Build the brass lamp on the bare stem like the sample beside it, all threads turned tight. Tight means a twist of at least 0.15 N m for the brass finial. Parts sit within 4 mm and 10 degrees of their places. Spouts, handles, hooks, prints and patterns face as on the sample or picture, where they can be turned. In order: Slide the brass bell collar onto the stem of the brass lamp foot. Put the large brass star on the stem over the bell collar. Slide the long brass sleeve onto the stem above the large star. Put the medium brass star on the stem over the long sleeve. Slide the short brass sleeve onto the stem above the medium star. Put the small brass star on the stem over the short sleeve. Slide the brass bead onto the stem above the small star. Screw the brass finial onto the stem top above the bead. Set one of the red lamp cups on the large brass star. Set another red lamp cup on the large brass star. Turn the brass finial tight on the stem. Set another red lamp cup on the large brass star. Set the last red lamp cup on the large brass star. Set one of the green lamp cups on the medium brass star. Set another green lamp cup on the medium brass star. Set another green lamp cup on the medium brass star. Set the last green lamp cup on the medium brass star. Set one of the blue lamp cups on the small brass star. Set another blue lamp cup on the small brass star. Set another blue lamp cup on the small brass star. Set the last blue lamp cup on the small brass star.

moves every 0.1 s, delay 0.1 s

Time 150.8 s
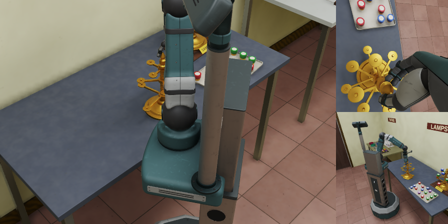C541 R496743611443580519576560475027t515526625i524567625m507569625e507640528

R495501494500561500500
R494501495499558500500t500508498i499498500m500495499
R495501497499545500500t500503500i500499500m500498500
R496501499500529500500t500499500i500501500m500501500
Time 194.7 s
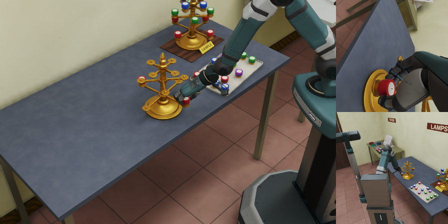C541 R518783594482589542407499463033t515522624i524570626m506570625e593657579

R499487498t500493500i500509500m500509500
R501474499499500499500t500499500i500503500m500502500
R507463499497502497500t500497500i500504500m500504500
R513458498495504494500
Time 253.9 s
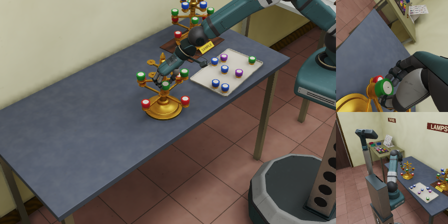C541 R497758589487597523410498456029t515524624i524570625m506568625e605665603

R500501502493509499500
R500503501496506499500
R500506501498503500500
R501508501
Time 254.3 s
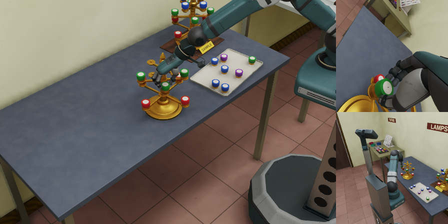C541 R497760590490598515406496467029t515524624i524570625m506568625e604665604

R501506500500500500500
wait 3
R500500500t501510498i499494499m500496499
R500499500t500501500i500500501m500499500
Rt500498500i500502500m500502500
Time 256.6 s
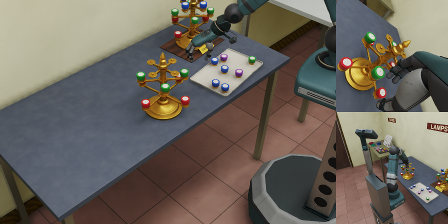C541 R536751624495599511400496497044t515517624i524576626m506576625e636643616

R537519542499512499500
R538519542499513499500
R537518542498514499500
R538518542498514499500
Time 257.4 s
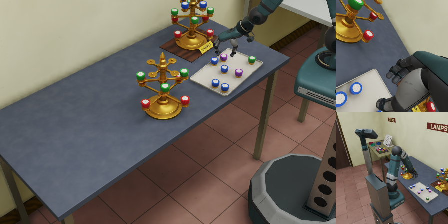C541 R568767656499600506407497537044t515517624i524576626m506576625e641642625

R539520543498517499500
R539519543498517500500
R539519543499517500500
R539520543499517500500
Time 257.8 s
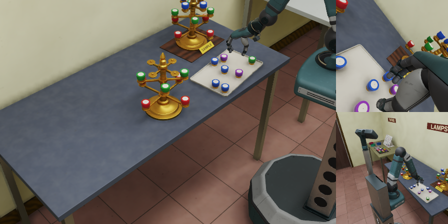C541 R582774671501600503417499556044t515517624i524576626m506576625e640644632

R539521543499517500500
R539524542499517500500
R537526539499516500500
R528528530499512500500
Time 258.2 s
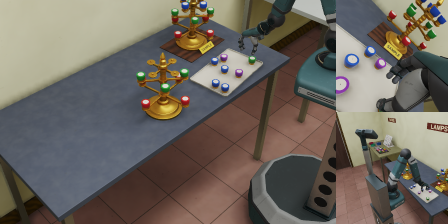C541 R598783687500600501434500575044t515517624i524576626m506576625e640648644

R518527520500508500500
R510518510
hold
hold
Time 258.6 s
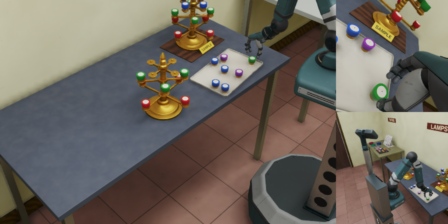C541 R606794695500600499444500583044t515517624i524576626m506576625e638655656

hold
R500508502
R500516503
R500518502
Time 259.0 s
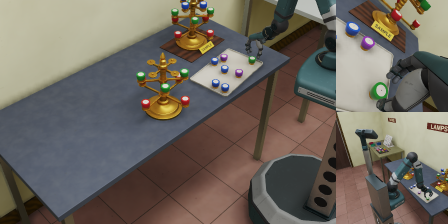C541 R606796696500600500444500583044t515517624i524576626m506576625e636658658

R500514501t500506500i500494500m500494500
R500509500t500511500m500490500
R500505500i500494500m500495500
Rt500504500i500494500m500495500
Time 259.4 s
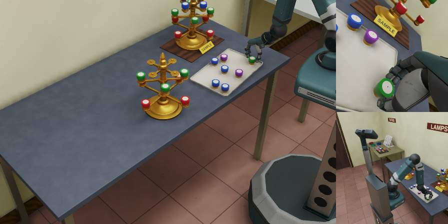C541 R606801696500600500444500583033t515523625i524571626m506570625e634662662

Rt501505499i499495499m500498499
Rt501512497i498491498m500494498
Rt502519495i498490497m500492497
Rt502519495
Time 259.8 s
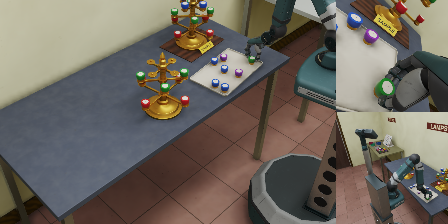C541 R606801696500600500444500583030t515524624i524570626m506568625e634662662

Rt502520494i499488497m500491497
R500501499
hold
R500501500
hold
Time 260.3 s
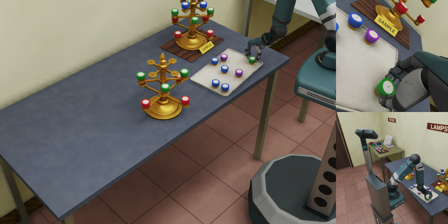C541 R606801696500600500444500583029t515525624i525570626m506568625e634662662

hold
R500487500
R498474499
R492467496500498500500
R483468491500495500500
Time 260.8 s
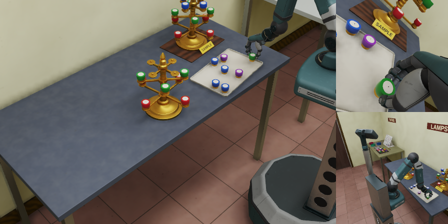C541 R605793695500600500443500582029t514525624i525570626m506568625e638655655

R471472485500491500500
R461476479500488500500
R455481476500487500500
R453483475500487500500
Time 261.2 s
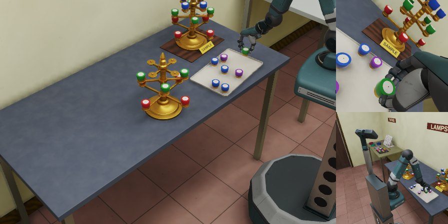C541 R590782688501600500431500572029t514525624i525570626m506568625e637649644

R452484474500488501500t503519495i498488497
R452485473500488501500
R453486473499488500500
R453485473499489500500
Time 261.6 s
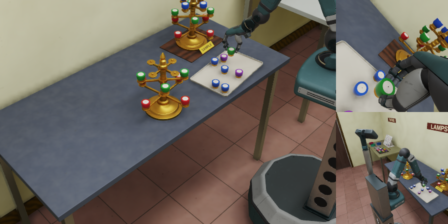C541 R573777679500600500420500560029t515524624i525570626m506568625e634648638

R452485473500489501500
R453485473500490501500
R453486474500490501500
R453486474500491500500
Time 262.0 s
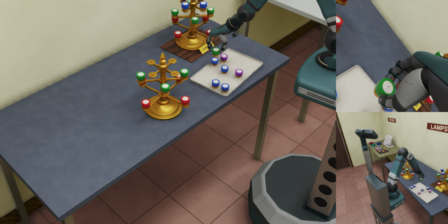C541 R551770668500600500411500545029t515524624i525570626m506568625e628649632

R453486473499491500500
R454485473500492501500
R454485473500492501500
R454485473500492501500
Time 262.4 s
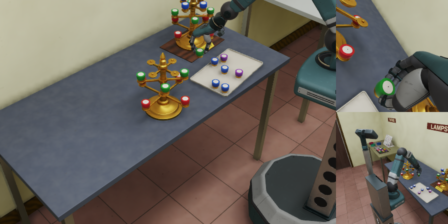C541 R532764657500600500406500534029t515524624i525570626m506568625e622652628

R454486473500493500500
R454486474500493500500
R454486474500494501500
R455487474500494501500
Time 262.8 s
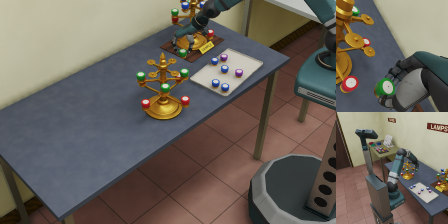C541 R512758647501600500403501524029t515524624i525570626m506568625e613658625

R456489473500494501500
R458493474500495501500
R468501480500496501500
R480508486
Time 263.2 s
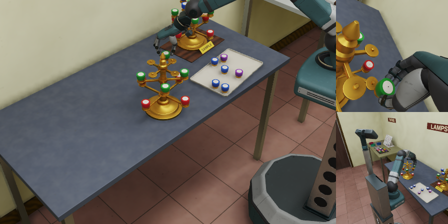C541 R495755637500600500401500516029t515524624i525570626m506568625e604667622

R491507492500499500500
hold
R500499500500500501500
hold
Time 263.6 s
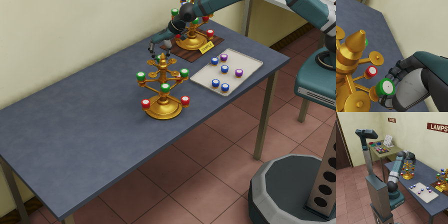C541 R492757635501600500401501515029t515524624i525570626m506568625e601669622

R500500500
R500501500
R500504501
R500508501
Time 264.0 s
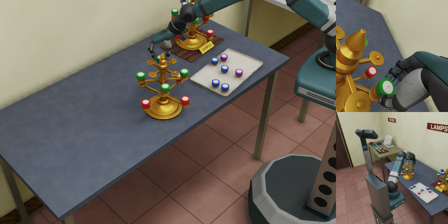C541 R492758635500600500401500515029t515524624i525570626m506568625e601669622

R499511501
R499510500
R500506500
hold
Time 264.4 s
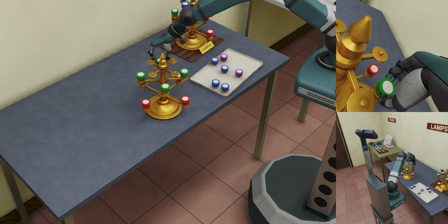C541 R492762635500600500401500515029t515524624i525570626m506567625e600671622

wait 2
Rt502515497i498490498m500494498
R500499500t501505499i499497499m500498499
Rt500499500i500501500m500501500
Rt500497500i500503500m500503500
Rt500495500i500505500m500505500
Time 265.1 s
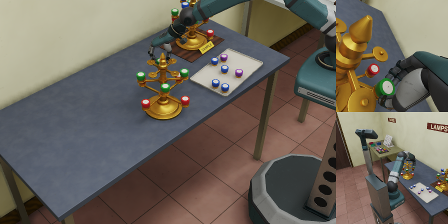C541 R492762635500600500401500515033t515522624i525571626m506569625e600671622

R500498501t500490500i500510500m500512500
R500487501t500492500i500508500m500510500
R502476502t500495500i499504500m500506500
R512476507500502500500t500499500
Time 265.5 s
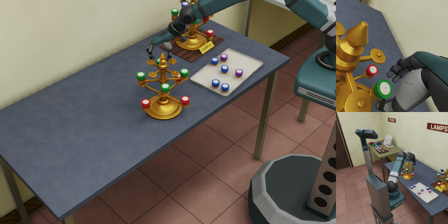C541 R492756635500600500401500515051t515514624i524580626m506580625e602669622

R524485515500503500500t500503500
R536497522500505500500t500508500i500497500m500498500
R544507527500506499500t500503500m500497500
R547515528500506499500t500507499i500496499m500496499
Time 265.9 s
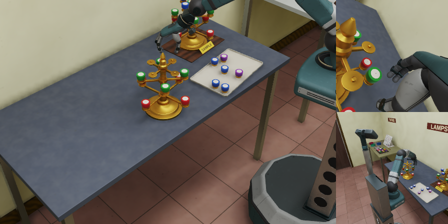C541 R506754643500600500402500522044t515519624i524578626m506578625e611660624

R547520527500506499500t500499500i500499500m500498500
R547523525500507500500t500498500
R546524525500507500500
R546525525500507499500
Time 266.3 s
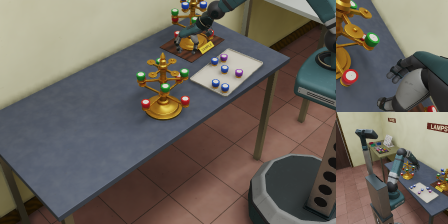C541 R524762653499600500405499530043t515518624i524577626m506576625e617655627

R546525526500507499500
R546525526500508499500
R546525525500508500500
R546525525500509500500
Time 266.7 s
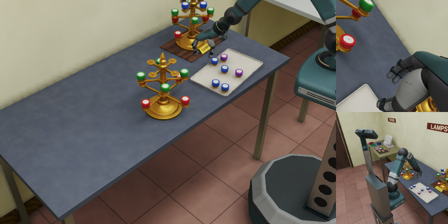C541 R545774664500600500409500542044t515517624i524577626m506576625e623652632

R546526525500509499500
R545529525500509499500
R542531523500509500500
R533531518500507500500
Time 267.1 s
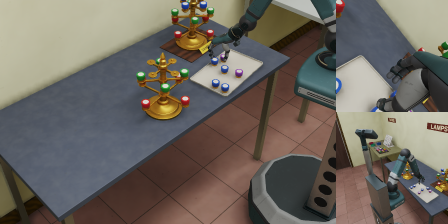C541 R564786673500600500416500554044t515517624i524577626m506576625e623655640

R522527513500505499500
R511517507
R504506503
hold
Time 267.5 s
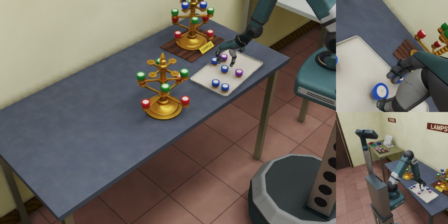C541 R570794676500600499418501558044t515517624i524577626m506576625e621659644

hold
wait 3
R500499501
hold
hold
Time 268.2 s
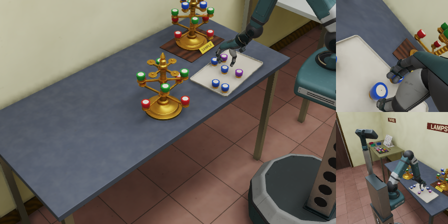C541 R570794676500600500418501558044t515517624i524577626m506576625e621659645

hold
R499508500
R499516500
R499518501
R499514500t500506500i500493500m500494500
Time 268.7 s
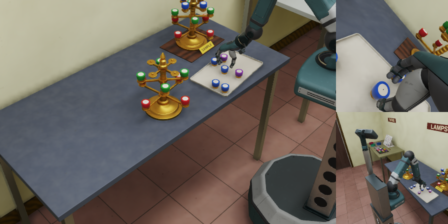C541 R569798676501600500418501558044t515517624i524577626m506576625e618662647

R500509500t500502500i500498500m500499500
R500504500t501508499i500496499m500497499
R500502500t500504500i500494500m500495500
Ri500495500m500496500
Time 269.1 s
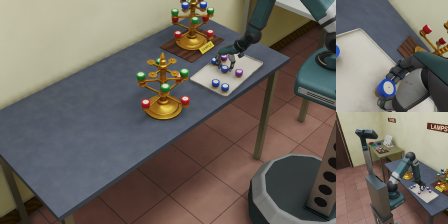C541 R569801676500600500418501558036t515522624i524573625m506573625e616664648

Rt500497500i500501500m500496500
Rt500502500i500498500m500499500
Rt501511498i499494499m500497499
Rt501518496i499490498m500494498
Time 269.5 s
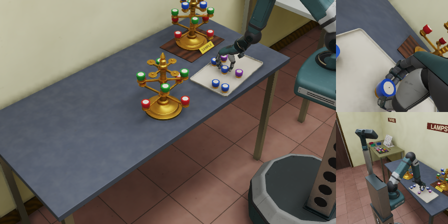C541 R569801676500600500418501558032t515522624i524570626m506570625e616664648

R500492500t501512498i499494499m500496499
R500478500t501513497i499493498m500495498
R496466496500499501500
R488460489500496500500t502514497i499492498
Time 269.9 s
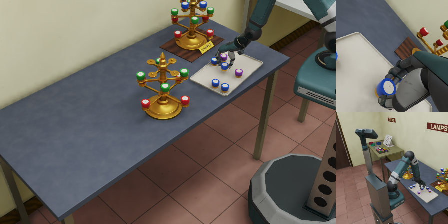C541 R569795676500600500418500558031t515524624i524570626m506569625e619661646

R478461482500493500500t502516496i499491498m500494498
R469463476500491500500t502518496i499490498m500493498
R465466471500490500500t502518495
R463468468500490500500t502519495i498488497m499492498
